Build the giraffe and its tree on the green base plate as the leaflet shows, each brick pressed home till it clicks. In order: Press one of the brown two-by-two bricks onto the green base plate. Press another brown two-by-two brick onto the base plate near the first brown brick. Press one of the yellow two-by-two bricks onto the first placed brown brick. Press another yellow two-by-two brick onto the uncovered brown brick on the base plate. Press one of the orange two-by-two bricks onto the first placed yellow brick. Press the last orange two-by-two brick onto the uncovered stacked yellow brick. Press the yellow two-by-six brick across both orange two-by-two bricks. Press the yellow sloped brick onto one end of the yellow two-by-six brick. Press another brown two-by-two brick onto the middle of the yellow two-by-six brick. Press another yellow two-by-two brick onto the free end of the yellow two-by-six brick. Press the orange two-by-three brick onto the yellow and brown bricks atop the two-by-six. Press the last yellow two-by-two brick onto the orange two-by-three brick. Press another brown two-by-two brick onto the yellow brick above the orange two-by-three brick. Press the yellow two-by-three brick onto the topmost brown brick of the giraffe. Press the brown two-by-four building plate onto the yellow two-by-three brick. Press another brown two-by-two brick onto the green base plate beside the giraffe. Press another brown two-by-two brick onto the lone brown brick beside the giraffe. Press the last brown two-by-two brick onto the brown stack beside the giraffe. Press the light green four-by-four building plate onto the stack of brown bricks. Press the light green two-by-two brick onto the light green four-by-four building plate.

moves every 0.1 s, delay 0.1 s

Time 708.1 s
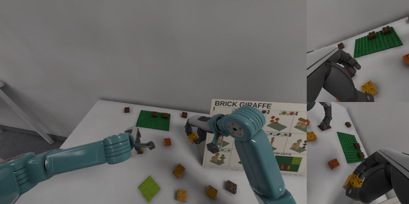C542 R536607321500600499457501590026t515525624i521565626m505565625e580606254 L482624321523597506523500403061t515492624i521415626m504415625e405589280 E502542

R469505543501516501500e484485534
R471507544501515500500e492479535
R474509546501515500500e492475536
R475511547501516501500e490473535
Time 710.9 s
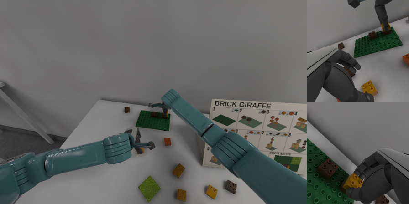C542 R516631375498600500516500599025t515525624i520565625m504565625e553581290 L482624322524597506523500403061t515492624i521415626m504415625e405589280 E502542

R501505499t501517496i500489497m500495499 L500519501500499500500t500493500i500504500m500506500
R500500500t500500501i500499500m500499500 L500534501t500488500i500509500m500511500e500508491
R500499500t500499500i500501500m500501500 L500533501t500487500i500510500m500512500e500507492
R500499500t500499500i500502500m500502500 L500521501t500489500i500511500m500512500e501504495
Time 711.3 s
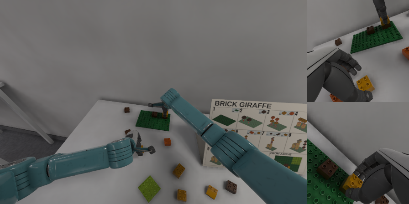C542 R516630375498600499516501599027t515524624i520566626m504566626e553581289 L482631321523597506524500403051t515486624i521419626m504420626e405591278 E502542

R500497500t500499499m500502499 L500511499t500490500i500513500m500512500
R500494500t500498500i500502500m500503500 Lt500491500i500514500m500511500
R500487500t500493500i500508500m500508500 L500500500t500497500i500507499m500501499
R502480500t500489500i500513499m500513500 Lt501494498i500505498m500503498
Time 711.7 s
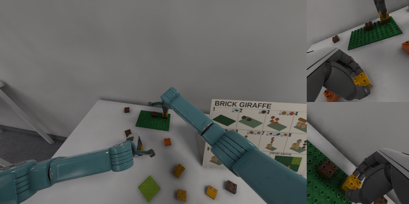C542 R515629375498600499516502599032t515521624i520568626m504568625e553580290 L482636322523597506524500403028t515476625i521433626m504433626e405592276 E502542

R510475499i500512500m500512500 Lt502480494i500511496m500506497
R519474497t500495500 Lt503468488i499519493m500511496
R527472495i501503500 Lt503466487i499521492m500512496
R532470493 Li499522492
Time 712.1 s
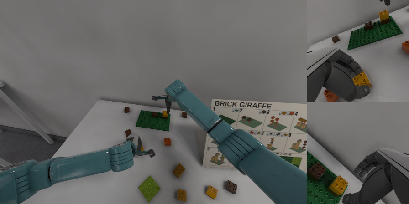C542 R520620374498600499516501599055t515511624i520581626m504581625e558580290 L482637321523597506524500403026t515475624i521434626m504434625e405592276 E502542

R535468493 Li499523492m501513496
R536469493 Lm501513495
R537470494e530492499
R537471494e530491498
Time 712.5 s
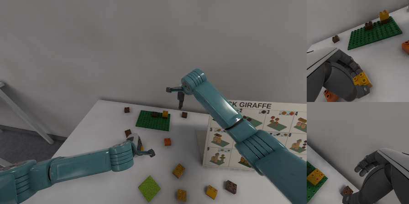C542 R535605371498600499516501599056t515511624i521582625m504582625e570579289 L482636321524597506524500403025t515474624i520434626m504434626e405592276 E502542

R538472493
R539473492
R540474492
R539476493
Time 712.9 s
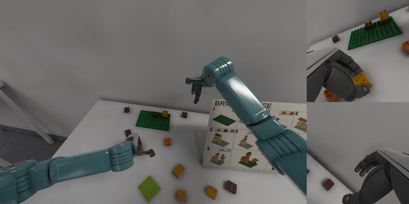C542 R550595368498600499516501599056t515511624i521582625m504582625e582575287 L482636321524597506524500403025t515474624i520434626m504434626e405592276 E502542

R534481494
R526487495
R514494498
hold
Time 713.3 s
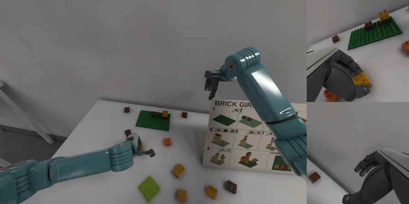C542 R565586365498600499516501599056t515511624i521582625m504582625e591572285 L482636321523597506524500403025t515474624i520434626m504434626e405592276 E502542

hold
R500500500
hold
L500498500
L500493500
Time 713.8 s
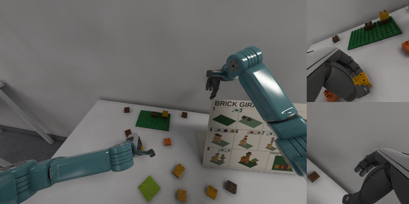C542 R565586365498600499516502599056t515511624i521582625m504582625e592572284 L482636321523597506524500403025t515474624i520434626m504434626e405592276 E502542

L500486500
L500481500
L502480507500502500500
L506484521500505500500
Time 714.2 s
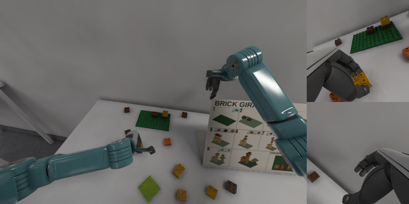C542 R565586365498600499516502599056t515511624i521582625m504582625e592572284 L482631321524597506524500403025t515474624i520434626m504434626e405591277 E502542

L511486535500507500500e508485520
L514488544500509500500e512483523
L516488549500511500500e515483523
L516491551500511500500e518483522
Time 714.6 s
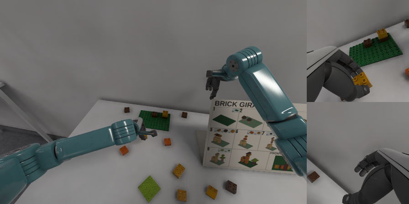C542 R565586365498600499516502599056t515511624i521582625m504582625e592572284 L487624337524597503512500401025t515474624i520434626m504434626e408586285 E502542

L516493552501511500500
L516495552501511500500
L516498551500511499500
L516500552500511499500
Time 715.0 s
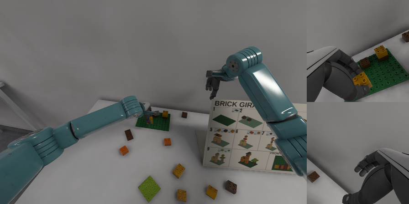C542 R565586365498600499516502599056t515511624i521582625m504582625e592572284 L494622358524597499496500400025t515474624i520434626m504434626e418579294 E502542

L515503547501510500500
L512504538501508500500
L507504524501506500500
L503503511
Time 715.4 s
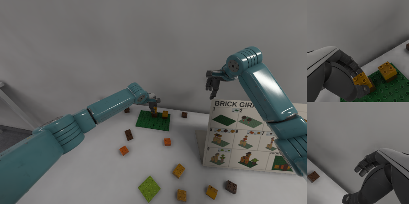C542 R565586365498600499516502599056t515511624i521582625m504582625e591572284 L500623376524597496483500402025t515474624i520434626m504434626e433572300 E502542

hold
hold
hold
hold
L500506499501502500500t502468488i500522492
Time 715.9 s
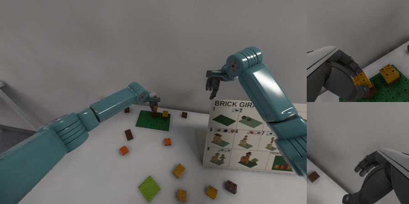C542 R565586365498600499516502599056t515511624i521582625m504582625e592572284 L500623377524597496481500402025t515474624i520434626m504434626e436571301 E502542

L501512499501503501500
L500514500500503501500
L501511500
L500508500
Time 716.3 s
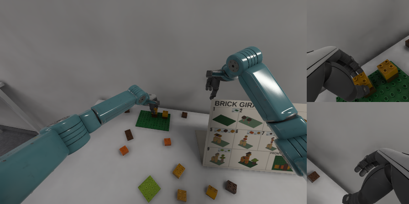C542 R565586365498600499516502599056t515511624i521582625m504582625e592572284 L500628377523597496478501403025t514474624i522434626m504434626e437572300 E502542

L500506500
L499507500
L499508499
L498510498
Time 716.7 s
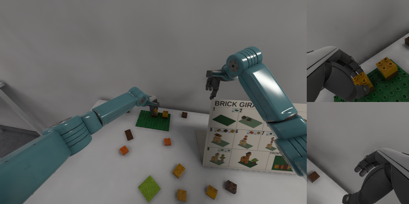C542 R565586365498600499516502599056t515511624i521582625m504582625e592572285 L501630377523597496478501403025t515474624i522434626m504434625e438573300 E502542

L497513498
hold
L498510498
hold
hold
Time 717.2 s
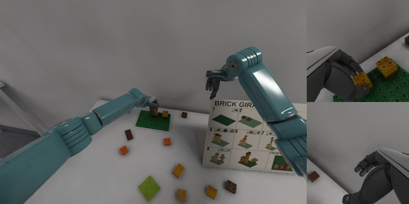C542 R565586365498600499516502599056t515511624i521582625m504582625e592572285 L500631378524597496478502403025t515474624i522434626m504434625e438574300 E502542

R485505500500498500500t500497500i500503500m500503500 L499505499t501483496i499512497m500506498
R468511499500497500500 L500500500t500501500i500501500m500501500e498496502
R456518494500495500500 L500499500i500499500m500499500e498496502
R453521489501495500500 L500499500t500501500i500498500m500499500
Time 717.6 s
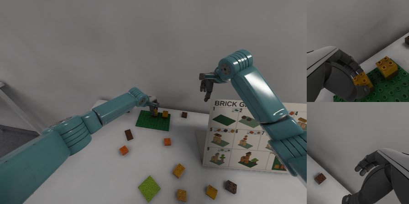C542 R556589364498600499513502599061t515509624i521585625m504585625e589574285 L500630377523597496478501403028t515476625i522433626m504433626e438573300 E502542

R453525483501495500500 L500497499t500501500i500498500m500498500
R455528479500494500500 L500494500t500502500i500498500m500497500
R458530476500494500500 L500487500t500507499i500493499m500492499
R461531473500495500500e490519489 L499480498t500511500i500488500m500488500
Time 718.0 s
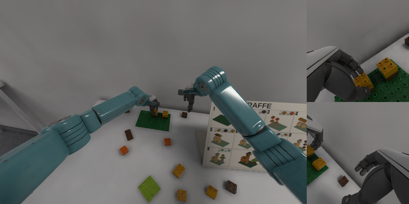C542 R537600357499600499505501600062t515508624i521585625m504585625e581581284 L500628377523597496478501403033t515478624i522430626m504430626e437572300 E502542

R464532469500495500500 L494482490501503501500t500513500i499485500m500486500
R467532467500494499500 L487488480502507502500t500509500
R471533465500494499500 L481493470503511502500
R475533464500495500500 L477494465503513503500
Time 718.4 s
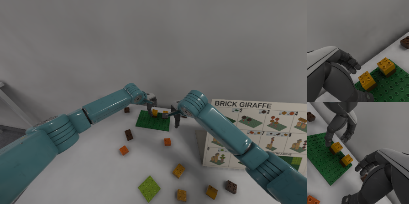C542 R522613344500600500497500600062t515508624i521585625m504585625e577590278 L497622371521598497471503404060t515491624i521415626m504416626e429572300 E502542

R482528467500496500500 L476496462502513503500
R488521475500497500500 L477497462502513503500
R495512486500498500500 L477499462502513504500e461496485
L476500462501513504500
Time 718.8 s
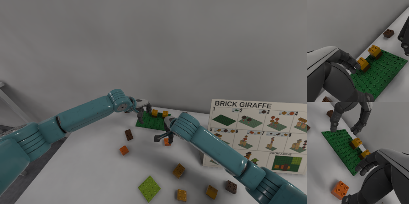C542 R515624332500600500492500600062t515508624i521585625m504585625e576597270 L487620356516599498454505411062t515492624i521414626m504415625e410574294 E502542

R500500500 L476500462501513504500
L476502462501513504500
L477503462501513504500
L477504462501513505500
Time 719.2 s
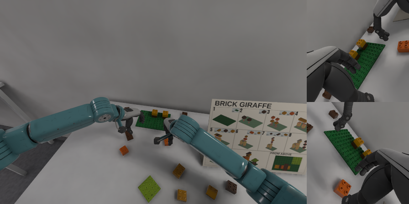C542 R515624331500600500491500600062t515508624i521585625m504585625e577598269 L476620340509600498438505421062t515492624i521414626m504415625e395571286 E502542

L477505462501513505500
L477507464501513505500
L481508470501511504500
L486507478501508503500
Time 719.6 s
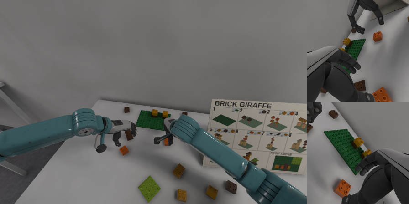C542 R515624331500600500491500600062t515508624i521585625m504585625e577598269 L466622325502600500425502434062t515492624i521414626m504415625e383568277 E502542

L493504488
hold
L500500500
hold
hold
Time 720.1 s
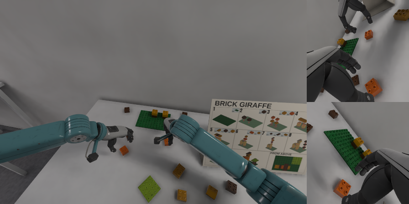C542 R515624331500600500491500600062t515508624i521585625m504585625e577598269 L463624320500600501421501438062t515492624i521414626m504415625e379567273 E502542

R500518500t500506500i500494500m500494500
R500534501500499500500t500512500i500489500m500489500
R500533500t500512500i500488500m500488500
R500521500t500511500i500488500m500488500
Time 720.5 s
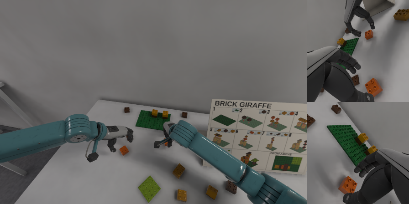C542 R515633332500600500491500600047t515516625i521577626m504577625e577600267 L463624320500600500421501438062t515492624i521414626m504415625e379567273 E502542

R500511500t500510500i500488500m500488500
Rt500510500i500489500m500489500
Ri500497500m500498500
Rt501511497i499493498m500497498
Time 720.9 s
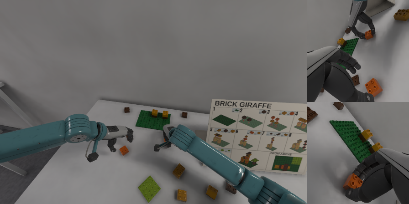C542 R515637332500600500491500600028t515523625i522566626m504566626e577601265 L463624321500600501421501438062t515492624i521414626m504415625e379567273 E502542

Rt503524492i499486494m501493496
Rt504532487i499478491m501489495
Ri499479492
Rt503533488i499477492m500487496
Rt503533488
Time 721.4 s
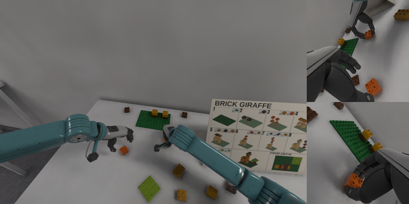C542 R515637332500600500491500600026t515526624i522566625m505566625e577601265 L463624320500600500421501438062t515492624i521414626m504415625e379567273 E502542

hold
hold
R500495500e502496503
R500490500
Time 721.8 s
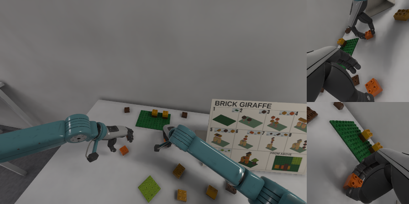C542 R515637332500600500491500600026t515525624i523565625m504566626e577601265 L463624320500600500421501438062t515492624i521414626m504415625e379567273 E502542

R500483500
R500480502t504532488i497479492
R500479512500502500500
R500481525500505500500
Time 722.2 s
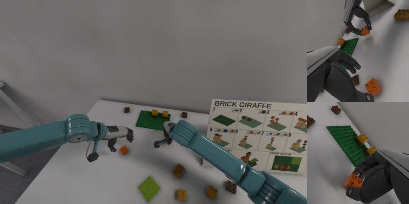C542 R515631332500600500491500600026t515525624i522565625m504566626e577599267 L463624321500600500421501438062t515492624i521414626m504415625e379567273 E502542

R500482536500508500500
R500482543500509500500
R500484546500509500500
R500487547500509500500
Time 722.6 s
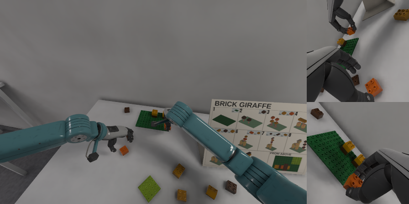C542 R515622348500600500502500600025t515525624i520565625m504565626e570594276 L463624321500600500421501438062t515492624i521414626m504415625e379567273 E502542

R500491548500510500500e477475526
R500494548501509500500
R501498541501508500500
R501500530501506500500
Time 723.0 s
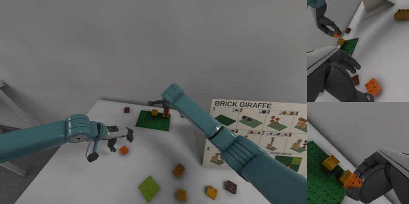C542 R515618368500600499515501599025t515525624i520565625m504565626e560584287 L463624320500600500421501438062t515492624i521414626m504415625e379567273 E502542

R500501516
R500501506
hold
hold
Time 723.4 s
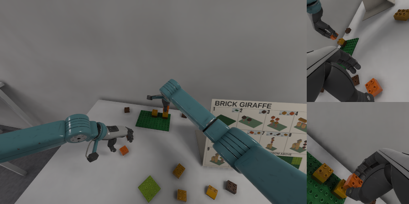C542 R516619374500600499519501598025t515525624i520565625m504565626e554578291 L463624321500600501421501438062t515492624i521414626m504415625e379567273 E502542

hold
R500506501501498500500
R500512501501497499500
R500514501501497499500
R499511500
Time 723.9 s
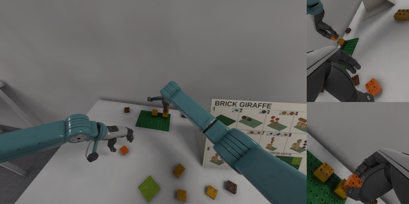C542 R516621374500600501517499599025t515525624i520565625m504565626e555579290 L463624321500600500421501438062t515492624i521414626m504415625e379567273 E502542

R500508500t502533488m501489495
R500506500
R500507500
R501509499
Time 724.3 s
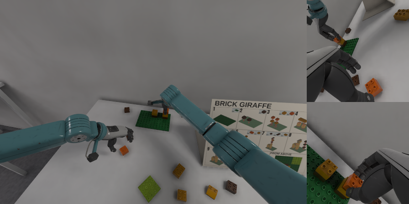C542 R516625374500600501516499599025t514525624i520565625m504565625e554581289 L463624321500600500421501438062t515492624i521414626m504415625e379567273 E502542

R502512498
R503514498
R503514498
Rt505533488i500478492
